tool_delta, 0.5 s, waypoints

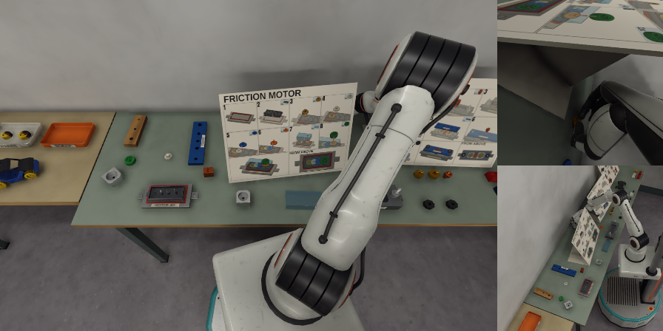R 309 733 707, 9 86 50, -99 0 17, 0, tips 25 51 154, 26 80 157, 9 62 97, -14 57 87, -30 56 78. Camera 1523, 0 83 55, 100 0 0

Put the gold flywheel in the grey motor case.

R487492480499500501501t501505498i501494497m500500494r499502494l500502495
